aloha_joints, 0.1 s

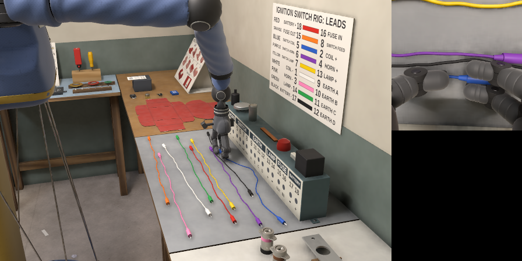R joints 89 20 -127 87 -54 0 71, 782 -99 4, 1 -1 -100, 5 100 -1, 17, tips 0 -20 158, 15 20 160, -15 19 160. Torso joints 845. Base. Camera 274 -1563 737, 24 89 -37, 96 -27 -2
[1.557, 0.340, -2.211, 1.523, -0.934, -0.001, 1.245, 0.11, 0.000, -0.020, 0.158, 0.015, 0.020, 0.160, -0.015, 0.019, 0.160, 0.845, 0.000, 0.000, 0.000]

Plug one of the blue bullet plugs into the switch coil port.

[1.581, 0.337, -2.218, 1.536, -0.941, 0.020, 1.179, 0.13, 0.000, -0.023, 0.160, 0.015, 0.020, 0.160, -0.015, 0.019, 0.160, 0.845, 0.000, 0.000, 0.001]
